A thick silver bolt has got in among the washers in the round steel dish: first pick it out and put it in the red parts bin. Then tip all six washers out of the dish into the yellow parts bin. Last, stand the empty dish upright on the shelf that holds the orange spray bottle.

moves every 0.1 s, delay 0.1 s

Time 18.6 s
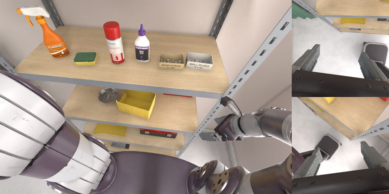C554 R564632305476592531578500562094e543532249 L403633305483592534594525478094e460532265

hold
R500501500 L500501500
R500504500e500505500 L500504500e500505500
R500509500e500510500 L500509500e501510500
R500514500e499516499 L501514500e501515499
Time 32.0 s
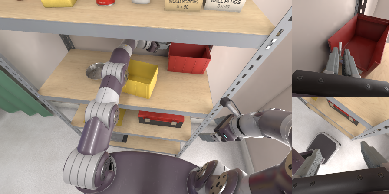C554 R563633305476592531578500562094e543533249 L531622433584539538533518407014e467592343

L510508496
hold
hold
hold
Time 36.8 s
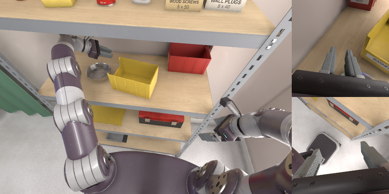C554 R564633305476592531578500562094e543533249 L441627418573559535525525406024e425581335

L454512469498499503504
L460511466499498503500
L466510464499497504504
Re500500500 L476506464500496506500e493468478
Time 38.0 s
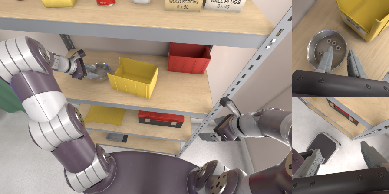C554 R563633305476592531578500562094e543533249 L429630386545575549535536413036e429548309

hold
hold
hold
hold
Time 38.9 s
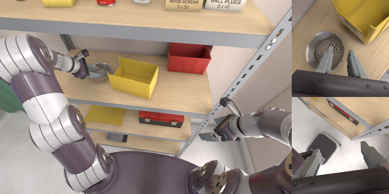C554 R564633305476592531578500562094e543533249 L431630385543576549535536414036e433545307

L502507501
L504515502500499501496
L506522503
L506525504
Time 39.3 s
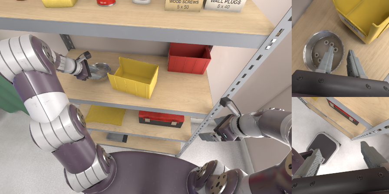C554 R564633305476592531578500562094e543533249 L432634386542576549535536414032e433547308

L504525503
L502522503
L500516502500500500500
L500511501
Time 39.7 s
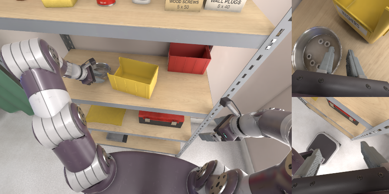C554 R564633305476592531578500562094e543533249 L434644388542577549535536414032e431551314

L500505500
hold
hold
L500499499500500500468
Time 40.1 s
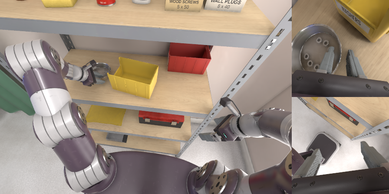C554 R564633305476592531578500562094e543533249 L433647388542577549535536414032e430553315

hold
hold
hold
L501498499
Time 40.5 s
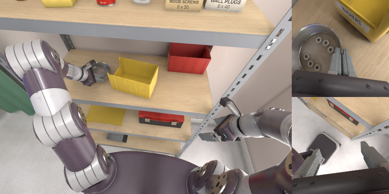C554 R564633305476592531578500562094e543533249 L433646388542577549535536414006e430553315

L501493499
L501487498
L500479499
L500474499
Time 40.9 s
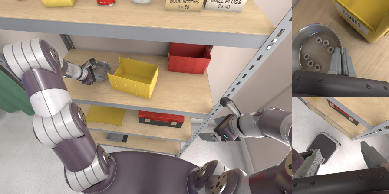C554 R564633305476592531578500562094e543533249 L434644388542577548535535413006e431552314

L500476499
L501482499
L500489500
hold
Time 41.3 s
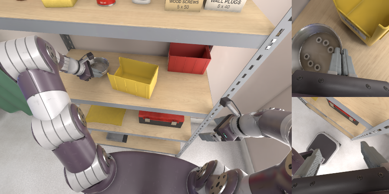C554 R564633305476592531578500562094e543533249 L433635388542577548535535413006e433548311

hold
hold
L505489496502500498500
L510479493503500494500
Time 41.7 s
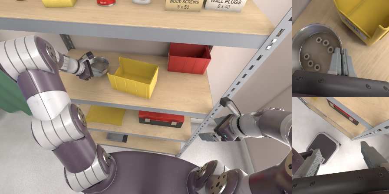C554 R564633305476592531578500562094e543533249 L433635388542577548535535413006e433548311

L516469490504500491500
L522463488504500488500
L528459486504499486500
L533458486503499485500
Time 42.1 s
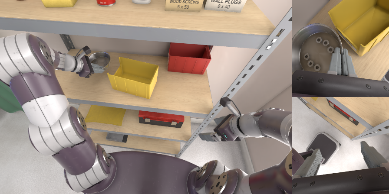C554 R564633305476592531578500562094e543533249 L442620383554566553542533416006e436542302

L538462487502500485500
L542467487501500485500
L545474487499500485500
L546480487496500485500
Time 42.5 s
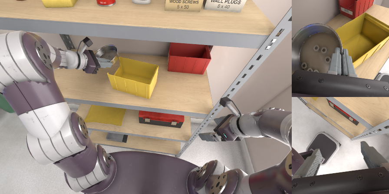C554 R564633305476592531578500562094e543533249 L457608379564555554549525416006e441538296

L547485487494500485500
L547488487493500485500
L545490487492500484500
L541491487492500484500
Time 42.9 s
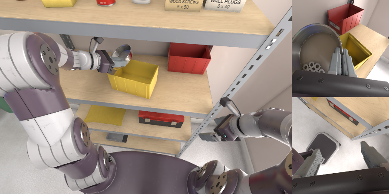C554 R564633305476592531578500562094e543533249 L476603374575545549553505415006e446536292

L535492489492500485500
L528492491492500487500
L520492494494500489500
L513494495496500492500
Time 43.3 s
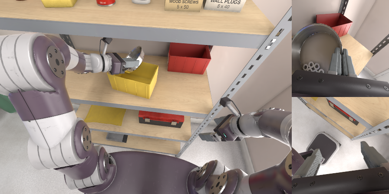C554 R563633305476592531578500562094e543533249 L490600370583534544552483416006e450536292

L507497497498499495500
hold
hold
hold
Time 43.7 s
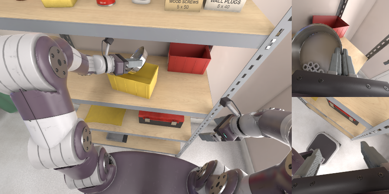C554 R564633305476592531578500562094e543533249 L492599369584532544552478417006e450536292

hold
hold
L499498499
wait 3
L503497499499500497500
L505495499497500494500
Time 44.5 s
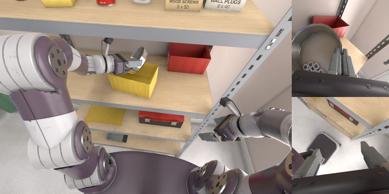C554 R564633305476592531578500562094e543533249 L492599369584532544552478417006e450536292

L507493500495500490500
L508491501494499487500
L507490502493499485500
L505489503492498484500
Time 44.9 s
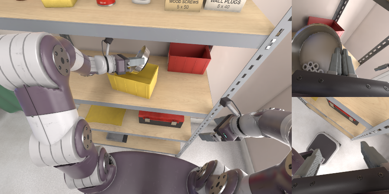C554 R564633305476592531578500562094e543533249 L495596370589520542546461421006e450537295

L501489504492498483500
L499490504492498482500
L496491504493498483500
L494493503494499484500
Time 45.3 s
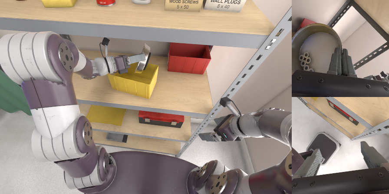C554 R564633305476592531578500562094e543533249 L495592372590503543536441428006e449540301

L493494502494499485500
L493496501494499485500
L493496501495499485500
L493497501495499485500
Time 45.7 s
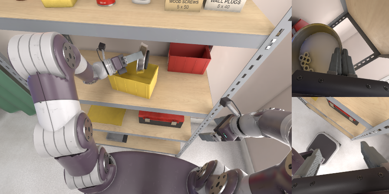C554 R564633305476592531578500562094e543533249 L493591373589490544525429434006e448542304

L492498501495499486500
L492499501495499486500
L492499501496499485500
L492500501496499485500
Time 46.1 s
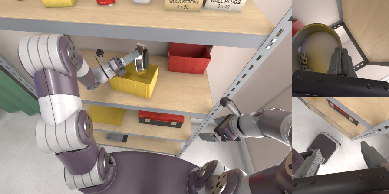C554 R564633305476592531578500562094e543533249 L489590374585475547510420440006e446546310

L492500500496500487500
L493500500496500488500
L495500500497500490500
Re500500500 L497500499498500493500e500504510
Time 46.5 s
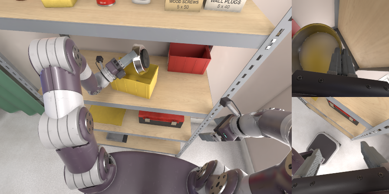C554 R564633305476592531578500562094e543533249 L486591375579463550495416446006e445550315

L498499499499500496500
L499499499
hold
hold
